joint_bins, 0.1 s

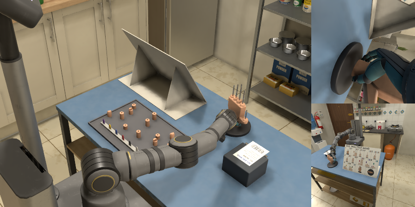R joints 26 92 71 48 -45 19 -101, 756 69 32, 75 -15 -64, 20 98 0, 49, tips 12 9 105, 18 71 105, 5 69 105. Torso joints 575. Base. Camera -356 -737 1111, 52 61 -59, 76 -65 0

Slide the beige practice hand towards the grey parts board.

133 123 123 139 127 123 134 107 128 128 128 128 128 128 128 128 128 128 128 128 128
